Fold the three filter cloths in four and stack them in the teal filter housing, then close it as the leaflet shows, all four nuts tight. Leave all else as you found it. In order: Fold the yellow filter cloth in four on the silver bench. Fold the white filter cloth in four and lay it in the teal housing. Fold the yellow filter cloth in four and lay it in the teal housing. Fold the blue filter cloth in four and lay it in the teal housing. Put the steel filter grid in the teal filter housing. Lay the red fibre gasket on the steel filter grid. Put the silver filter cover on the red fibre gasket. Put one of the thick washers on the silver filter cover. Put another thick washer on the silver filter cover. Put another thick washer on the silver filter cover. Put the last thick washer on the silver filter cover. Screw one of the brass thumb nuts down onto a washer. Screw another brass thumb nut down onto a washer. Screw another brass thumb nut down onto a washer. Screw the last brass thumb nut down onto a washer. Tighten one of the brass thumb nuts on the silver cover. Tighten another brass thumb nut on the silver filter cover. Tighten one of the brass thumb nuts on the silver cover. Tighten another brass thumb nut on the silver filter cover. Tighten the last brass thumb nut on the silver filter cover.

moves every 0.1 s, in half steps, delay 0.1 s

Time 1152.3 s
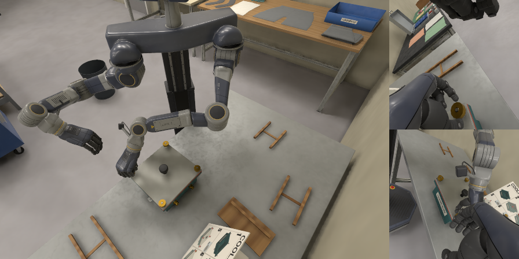C550 R382670376499600500600501494040t515519624i521574626m504574625r487575622l472576609e359647443 L418698359500600500563500578019t510477625i519431626m507455571r490460563l479461557e514644385

L502494502i497499500r500500502l500500502
L502486502r500500502
L504480502
L508480504
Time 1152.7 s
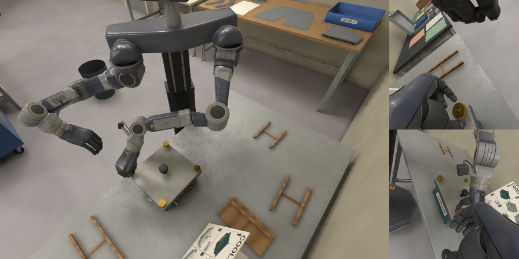C550 R382670375499600500600501494040t515519624i521574626m504574625r487575622l472576609e359647443 L418696359500600500563500578019t515477624i515429626m507456574r490460566l478461559e514643385

L510484502
hold
hold
hold
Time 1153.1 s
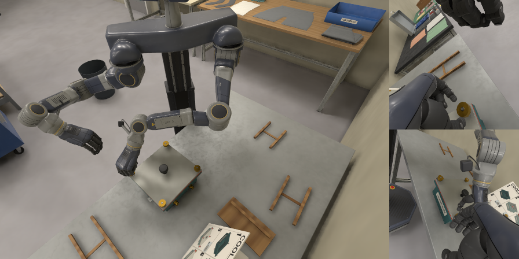C550 R382670375499600500600501494040t515519624i521574626m504574625r487575622l472576609e359647443 L419694359500600500563500578019t515477624i515429626m507456574r490460566l478461559e515642384

Li500499500
L502498504t500506502i501494501m499500507
Lt500516502i502483502m498492528
Lt500527500i506475501m497466546
Lt500527498i505474498m499444541
Lt500519497i506483497m501452521
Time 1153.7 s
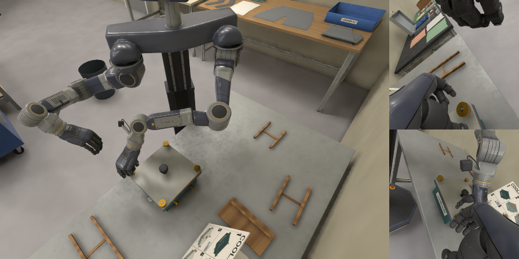C550 R382670376499600500600501494040t515519624i521574626m504574625r487575622l472576609e359647443 L419694359500600500563500578048t515493626i518412628m505448604r490460566l478461559e515642384

Lt500510498i504491498m503473504
Lm502487500
hold
Lt500493502i500507501m500508500
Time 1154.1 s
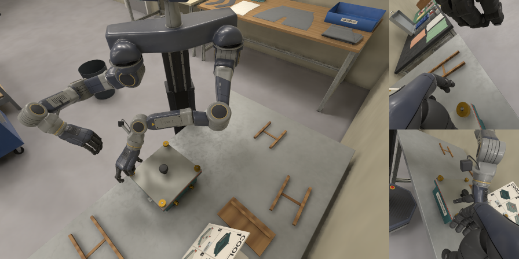C550 R382670376499600500600501494040t515519624i521574626m504574625r487575622l472576609e359647443 L419694359500600500563500578096t515512623i524395625m506398626r490460566l478461559e515642384

Lt500485501i500512500
L500500502t500485501i500510500m500510499
L500504502t500489500i500505499m500511500
Lt500490500i500508499m500512500
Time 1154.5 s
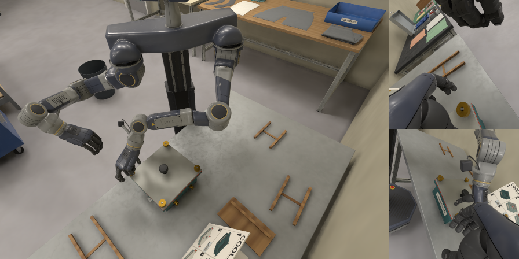C550 R382670376499600500600501494040t515519624i521574626m504574625r487575622l472576609e359647443 L419694359500600500563500578077t515499625i524408626m506406625r490460566l478461559e515642384

L502504504t500488500i500510500m500512500
L502506504t500489500i500510500m500510500
L502506502t500497500i500505500m500505500
L502506502t500498500i500505500m500504500
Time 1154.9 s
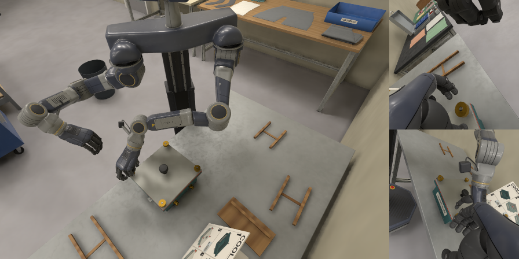C550 R382670376499600500600501494040t515519624i521574626m504574625r487575622l472576609e359647443 L419696359500600500563500578052t515486625i524418626m506420625r490460566l478461559e515643384

L502506502t500501500i500501500m500501500
L502506502t500496499i500502499m500503499r500500499
L502506502t500500499i500501500m500501500r499500500
L502504502t500496500i500503500m500502500r500500499
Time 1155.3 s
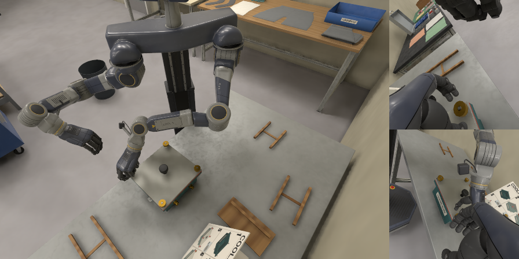C550 R382670376499600500600501494040t515519624i521574626m504574625r487575622l472576609e359647443 L419697359500600500563500578048t515485625i524421626m506423625r490460566l478461559e515644385

L502504502t500499500i500501500m500499500r500500501
L502504502t500497500i500501500m500501500r501500500
L502504504t500501500m500499500
L502504504
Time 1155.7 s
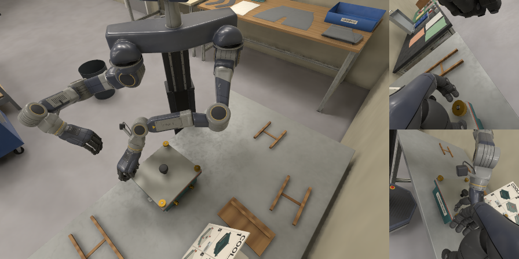C550 R382670376499600500600501494040t515519624i521574626m504574625r487575622l472576609e359647443 L419698359500600500563500578043t515482624i524423625m506425625r490460566l478461559e515644385

Lr499500500
L500502502
hold
hold
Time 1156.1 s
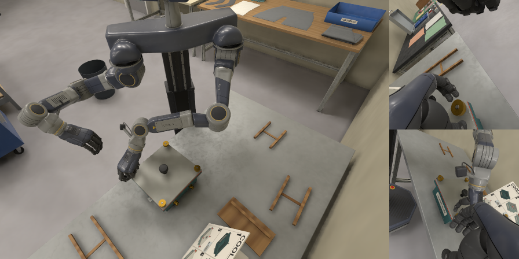C550 R382670376499600500600501494040t515519624i521574626m504574625r487575622l472576609e359647443 L419699359500600500563500578044t515483624i524423625m506424625r490460566l478461559e515645385

hold
Lt500495500i500505500m500505500
hold
Li500505500m500505500
Lt500496500i500505500m500505500
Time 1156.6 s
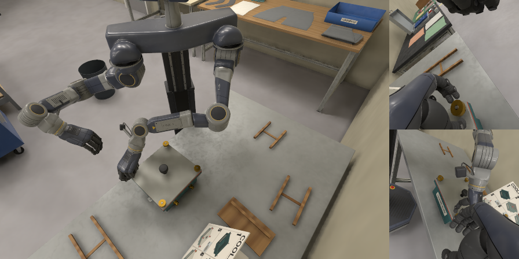C550 R382670376499600500600501494040t515519624i521574626m504574625r487575622l472576609e359647443 L419699359500600500563500578036t515479624i524428625m506428625r490460566l478461559e515645385

Li500505500m500505500
Lt500496500i500505500m500505500
Lt500496500i500505500m500505500
Lt500496500i500501500m500505500
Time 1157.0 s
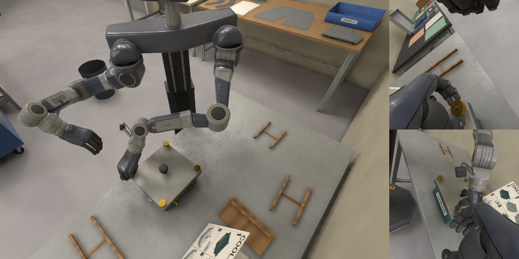C550 R382670376499600500600501494040t515519624i521574626m504574625r487575622l472576609e359647443 L419699359500600500563500578027t515475624i524433626m506434625r490460566l478461559e515645385

Lt500496500m500505500
Lt500496499i499505499m500502499
Lt501483495i499512497m500507496r500500498l501500498
Lt502475491i498516495m500512494r500500497
Ll501500497
L502498504t503473490i497517495m499512495r500500497
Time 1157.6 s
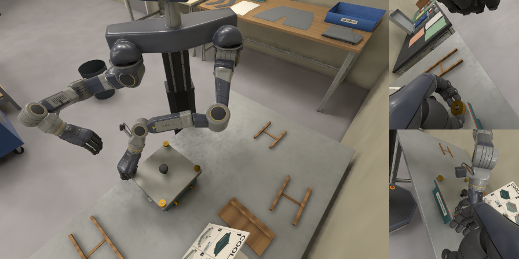C550 R382670375499600500600501494040t515519624i521574626m504574625r487575622l472576609e359647443 L419700359500600500563500578021t515472624i524434626m506437625r490460565l479461558e515645385

Lt503470488i497518494m499513494r500500497l501500498
Lt503467486i497520493m499515493l500500498
Lr500500497l500500498
Ll500500498
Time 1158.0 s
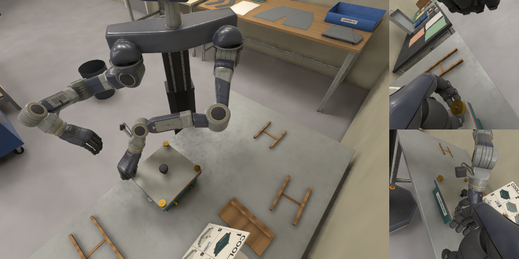C550 R382670376499600500600501494040t515519624i521574626m504574625r487575622l472576609e359647443 L419700359500600500563500578019t515470624i524434626m506439624r490460560l479460554e515645385

Lr500499497l500499498
hold
hold
Lr500499499l500499498
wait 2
L500498504498504500500r500499499
L498498506498508500500e498492498
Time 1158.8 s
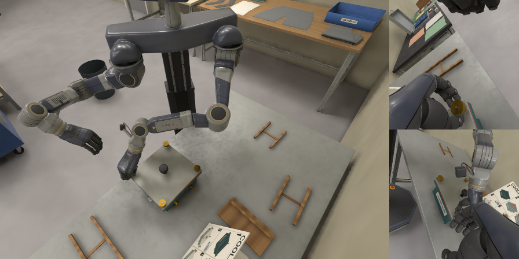C550 R382670375499600500600501494040t515519624i521574626m504574625r487575622l472576609e359647443 L419700359500600500563500578019t515470624i524434626m506439624r490459557l478459551e515645385

L496498508500510500500
L494498508500510500500
L492498510500510500500
L492498512500510500500
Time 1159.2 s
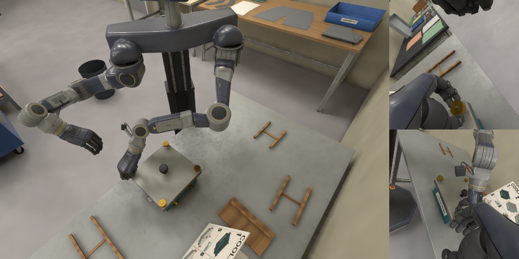C550 R383670375499600500600501494040t515519624i521574626m504574625r487575622l472576609e359647443 L419700359500600499567500575019t515471624i523434626m505439624r490458556l478459551e516644385

L491498514500512500500
L491498514502512502500
hold
hold
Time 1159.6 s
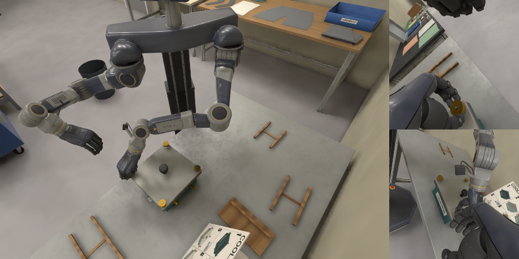C550 R383670375499600500600501494040t515519624i521574626m504574625r487575622l472576609e359647443 L419700359501600499571500570020t516471624i523434626m505439624r490458556l478459551e516644385

L491498516500508502500t502467486m501513494r499499499
L489498516500514502500
L489498518500516502500
L489498520500514502500
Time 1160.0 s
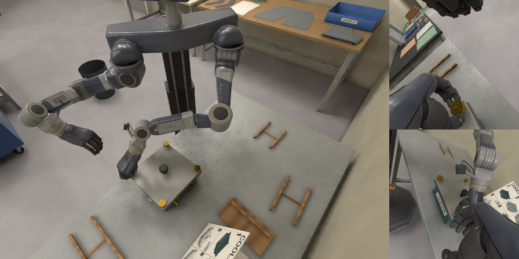C550 R383670375499600500600501494040t515519624i521574626m504574625r487575622l472576609e359647444 L419700359501600499574500568020t516471624i524434626m505439625r490457556l478459551e517644385

L489498520502516502500
L487498523502516502500t499467485m500513494
L487498523502516502500
L487498525502516502500
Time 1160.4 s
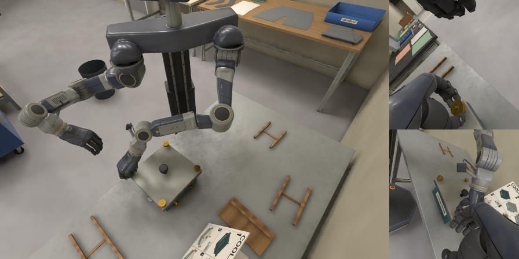C550 R383670375499600500600501494040t515519624i521574626m504574625r487575622l472576609e359647444 L419700359501600499580500561019t517471624i524434626m505439624r489457556l478459551e518644385

hold
hold
L487498525502510502500
L487498525502516502500t502468486m501514493
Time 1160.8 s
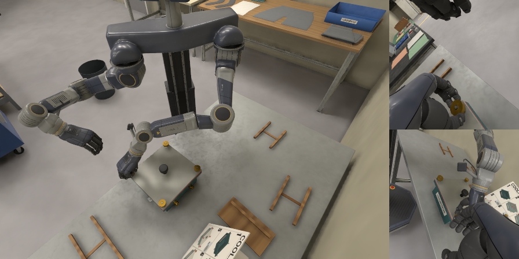C550 R383670375499600500600501494040t515519624i521574626m504574625r487575622l472576609e359647444 L419700359501600499582500557019t517470624i524434626m505439624r489457556l478459551e518644384

L487498527502518502500
L487496527502516502500
L487496529502516502500
L487498531502518502500e498496498
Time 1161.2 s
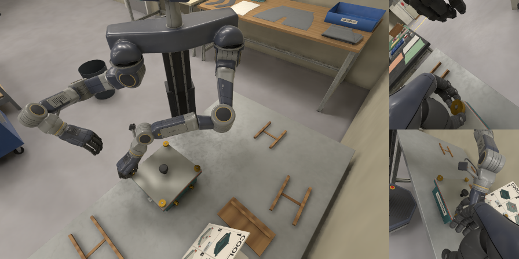C550 R383670375499600500600501494040t515519624i521574626m504574625r487575622l472576609e359647444 L419700359501600499587500550019t519470624i524434626m505439624r489457556l478459551e519644384

L487498531502518502500
L487496533502516502500
hold
hold
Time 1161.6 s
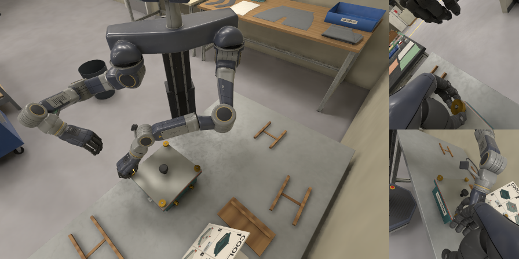C550 R383670375499600500600501494040t515519624i521574626m504574625r487575622l472576609e359647444 L419700359501600498591500542018t521470624i524434626m505440624r489457556l478459551e519644384

L487498533502510502500
L487498533502514502500
L487496533504516502500
L487496533504516502500
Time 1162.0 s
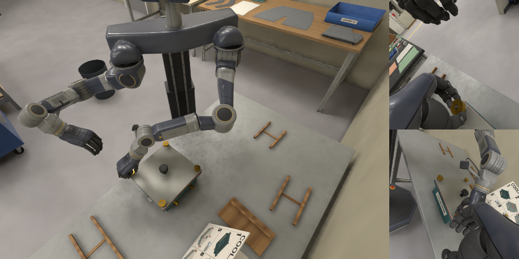C550 R383670375499600500600501494040t515519624i521574626m504574625r487575622l472576609e359647444 L419700359501600498592500539018t521470624i524434626m505440624r489457556l478459551e520644384

L489498534502516502500
L489496534502516502500
L489496534504516502500
L489498534504514502500
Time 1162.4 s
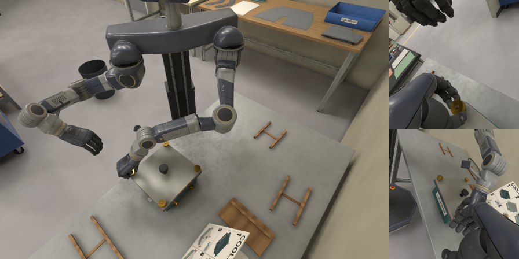C550 R383670375499600500600501494040t515519624i521574626m504574625r487575622l472576609e359647444 L419700359501600498594500533018t522470624i524434626m505440624r489457556l478459551e520644384

hold
hold
L489496536502512500500
L489496536502518500500
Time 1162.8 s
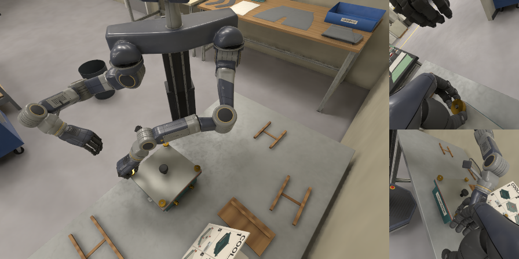C550 R383670375499600500600501494040t515519624i521574626m504574625r487575622l472576609e359647444 L419700359500600498596500529018t522470624i523434626m505440624r489457556l478459551e520645384

L491498536504520502500
L491496536504518502500
L491496536504518500500
L492496538504518500500
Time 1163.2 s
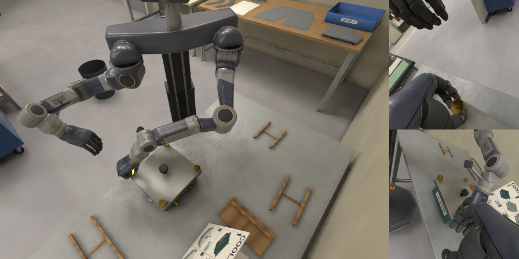C550 R382670375499600500600501494040t515519624i521574626m504574625r487575622l472576609e359647444 L419700358500600498598500522017t523469623i523433626m505441624r489457556l478459551e520645384

L494496538504518502500
L494496538502518502500
hold
L494496538504510500500
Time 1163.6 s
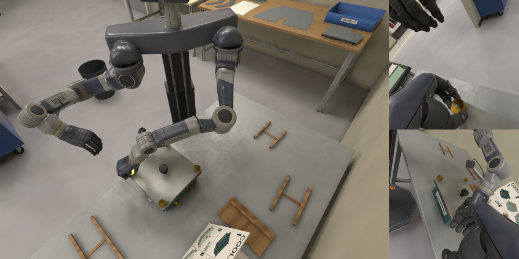C550 R382670375499600500600501494040t515519624i521574626m504574625r487575622l472576609e359647444 L419700358500600498599501513017t525469623i523433626m504441624r489457556l478459551e520646385

hold
hold
L494496538504512500500
L494496538504518500500
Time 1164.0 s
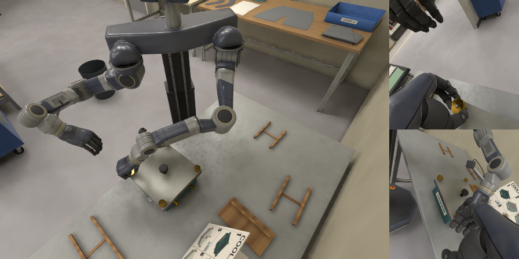C550 R382670375499600500600501494040t515519624i521574626m504574625r487575622l472576609e359647444 L419700358500600498599500512017t525468623i523433626m504441624r489457556l478459551e520646385

L494496538504518500500
L496496538504518500500
L496496538502520500500
L496496538504520500500
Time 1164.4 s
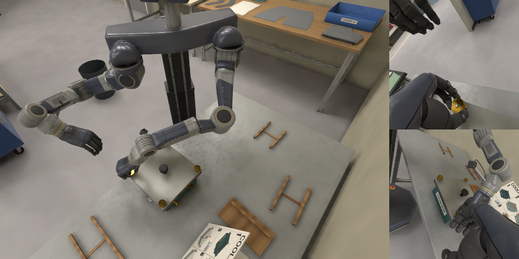C550 R382670375499600500600501494040t515519624i521574626m504574625r487575622l472576609e359647444 L419700358500600498600500505016t526468623i523432626m504442624r489457556l478459551e519646385

L498496538504520500500e486498503
L498496538504518500500e484496501
L496496538504514500500
hold
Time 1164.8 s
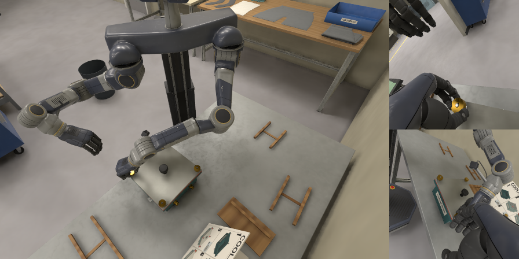C550 R382670375499600500600501494040t515519624i521574626m504574625r487575622l472576609e359647444 L419700358499600498600501497015t528467623i523432626m504442623r489457556l478459551e518646385

hold
hold
L497496534t491478491i499518494m501507496
L499496526t490483494i499516495m501504497
L499496520t489486496i499514496m501502498
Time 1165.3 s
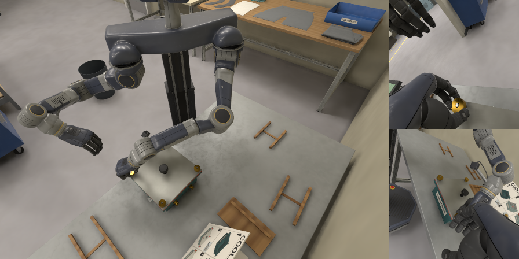C550 R382670375499600500600501494040t515519624i521574626m504574625r487575622l472576609e359647444 L419700358499600499600501495015t528467623i524432626m504443623r489457556l478459551e517646385

L501496516t489489497i499512497m502501499
L500496510t489490497i499511497m502500499
L500496504t489492498m502500500
Lt497492498
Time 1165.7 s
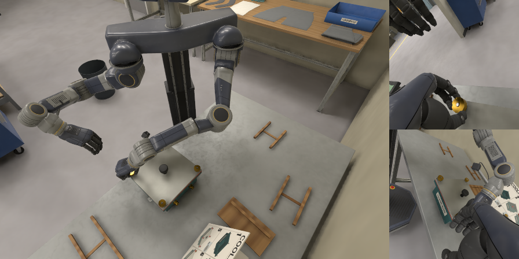C550 R382670376499600500600501494040t515519624i521574626m504574625r487575622l472576609e359647444 L419700357500600500600500493017t521468623i524431626m505442623r489457556l478459551e516646385

Lt501492498i499510498m500499500
Lt502492498
Lt501493498m500498500
L502498504500500500500i498510498
